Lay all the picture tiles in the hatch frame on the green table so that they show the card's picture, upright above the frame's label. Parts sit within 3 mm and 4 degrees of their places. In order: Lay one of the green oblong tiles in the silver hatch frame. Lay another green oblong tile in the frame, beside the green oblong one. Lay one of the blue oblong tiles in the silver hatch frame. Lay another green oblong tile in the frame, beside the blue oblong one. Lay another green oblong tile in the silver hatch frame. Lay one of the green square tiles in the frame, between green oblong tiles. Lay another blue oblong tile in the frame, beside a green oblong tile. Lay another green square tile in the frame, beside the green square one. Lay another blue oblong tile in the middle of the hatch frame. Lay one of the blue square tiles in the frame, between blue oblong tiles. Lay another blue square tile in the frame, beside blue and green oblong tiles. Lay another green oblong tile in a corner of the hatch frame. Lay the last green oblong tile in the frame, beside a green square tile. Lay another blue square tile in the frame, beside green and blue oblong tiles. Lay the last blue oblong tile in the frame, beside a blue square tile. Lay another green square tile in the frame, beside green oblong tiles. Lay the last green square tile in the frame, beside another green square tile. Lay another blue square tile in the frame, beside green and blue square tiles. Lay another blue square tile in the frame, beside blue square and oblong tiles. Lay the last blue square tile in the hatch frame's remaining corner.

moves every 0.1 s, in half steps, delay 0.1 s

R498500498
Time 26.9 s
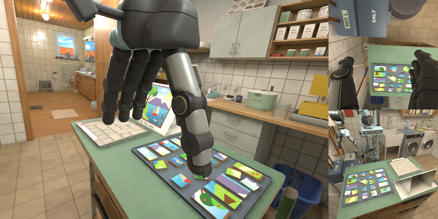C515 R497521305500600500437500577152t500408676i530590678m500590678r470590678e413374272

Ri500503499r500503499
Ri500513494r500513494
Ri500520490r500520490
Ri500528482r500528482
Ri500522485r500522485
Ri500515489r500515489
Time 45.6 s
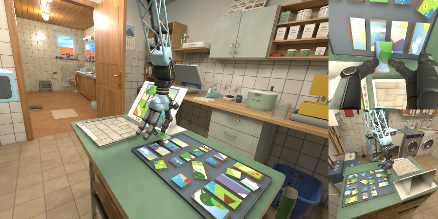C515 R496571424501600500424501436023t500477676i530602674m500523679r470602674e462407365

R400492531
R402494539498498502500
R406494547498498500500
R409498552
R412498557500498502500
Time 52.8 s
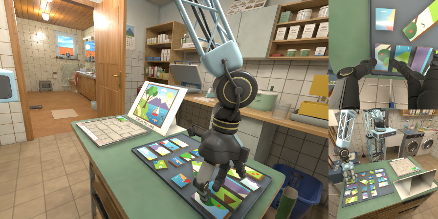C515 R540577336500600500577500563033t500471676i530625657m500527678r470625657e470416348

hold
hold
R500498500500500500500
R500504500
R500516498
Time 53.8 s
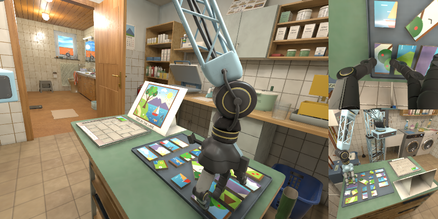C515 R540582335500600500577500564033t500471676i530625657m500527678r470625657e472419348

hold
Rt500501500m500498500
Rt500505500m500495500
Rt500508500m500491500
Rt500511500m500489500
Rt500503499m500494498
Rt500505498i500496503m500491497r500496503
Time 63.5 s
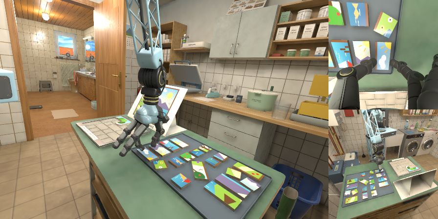C515 R490577394500600500422500437033t500471676i530625656m500527678r470625656e462404350

hold
hold
R500508500
R500520500
R500526500
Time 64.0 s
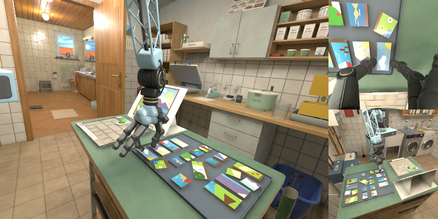C515 R490579394500600500422500437033t500471676i530625656m500527678r470625656e462405352

R500522500
R500514500
R500508500
hold
hold
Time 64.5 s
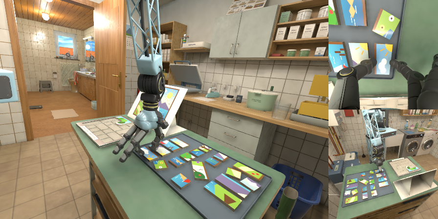C515 R491582394500600500422500437033t500471676i530625656m500527678r470625656e464408354

hold
Rt500504500m500496500
Rt500507500m500493500
Rt500511500m500489500
Rt500502499i500499501m500497499r500499501
Rt500504499i500495504m500491498r500495504
Rt500507497i500493506m500488495r500493506
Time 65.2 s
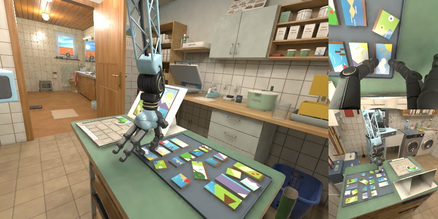C515 R490582394500600500422500437024t500476675i530624657m500523678r470624657e464407354

Ri500493506m500487496r500493506
Ri500492506r500492506
Ri500492506r500492506
Ri500492506r500492506
Ri500492505r500492505
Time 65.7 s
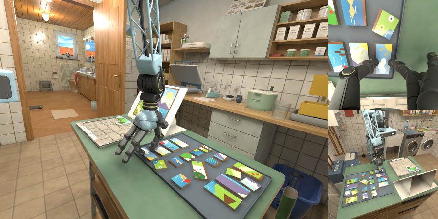C515 R490582394500600500422500437024t500476675i530613666m500523678r470613666e464407354

R500498500i500492505r500492505
R500492500i500492505r500492505
R500482500i500492505r500492505
R500472502i500492504r500492504
R495470513
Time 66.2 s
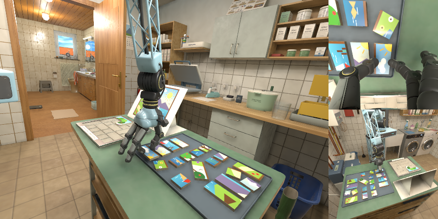C515 R491580394500600500422500437024t500476676i530602673m500523678r470602673e463406353

R489472527500498500500
R482474551i500496501r500496501
R472478571500498502500
R467482587500496502500
R467486593500496500500
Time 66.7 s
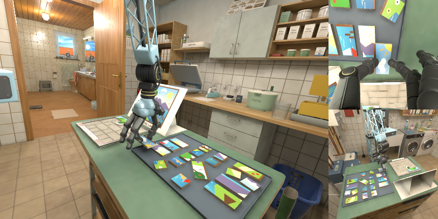C515 R485572409500600500423500436024t500476676i530594676m500523678r470594676e459402359

R465490597
R463494598500496500500
R463498594
R465500593500496500500
R465502597
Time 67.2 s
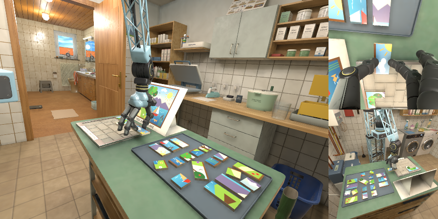C515 R475571435500600500425500433024t500476676i530594676m500523678r470594676e456404376

R465504597502496500500
R465508595
R464512591
R470514582500498500500
R475516565500496500500
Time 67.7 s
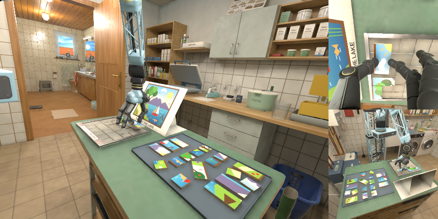C515 R466574460500600500427500432024t500476676i530594676m500523678r470594676e453411393

R484512542
R491508524
R496504511
R499502504
hold
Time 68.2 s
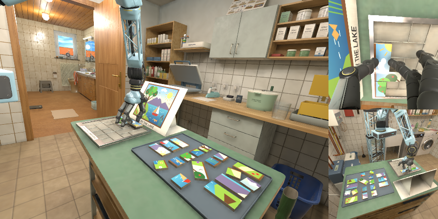C515 R463576467500600500428500431024t500476676i530594676m500523678r470594676e453414398

hold
R500506500
R502514500
R500518500
R500516498
R500512498
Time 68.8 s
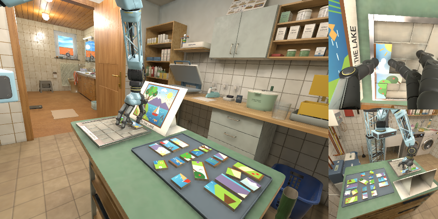C515 R464579467500600500428500431024t500476676i530594676m500523678r470594676e454416400

R500508500i500501500r500501500
Rt500504498i500509496m500492497r500509496
Rt500499500i500520489m500499499r500520489
Rt500496500i500523486m500504500r500523486
Rt500495500i500519487m500505500r500519487
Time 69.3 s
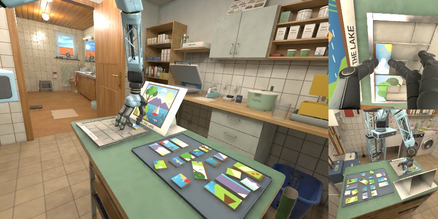C515 R464581467500600500428500431024t500475675i530602673m500522678r470602673e454417400

Ri500514489r500514489
hold
Rt500499500
hold
hold
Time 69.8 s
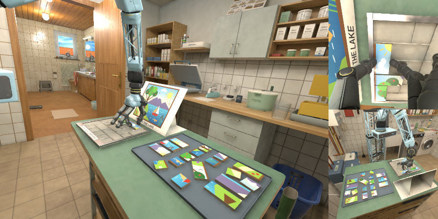C515 R464581467500600500428500431033t500471676i530624657m500527678r470624657e454417400

R500490500
R501480496
R506472480
R514468460500502500500
R541464440
R564466425500504500500
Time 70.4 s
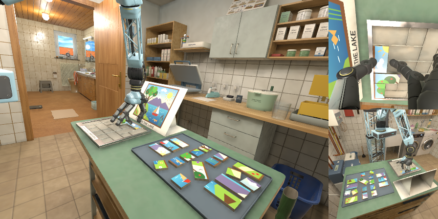C515 R466574461500600500427500432033t500471676i530624657m500527678r470624657e454410392

R583474421500504500500
R588482424500504500500
R594490431500504500500
R597496435500504500500
R599504436498504500500
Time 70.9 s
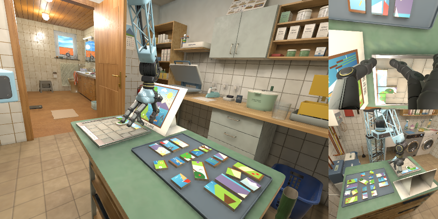C515 R487569443500600501425501434033t500471676i530624657m500527678r470624657e460408376

R602508442498504500500
R603512447500506500500
R603518454
R595524466500504498500
R579528477500504498500
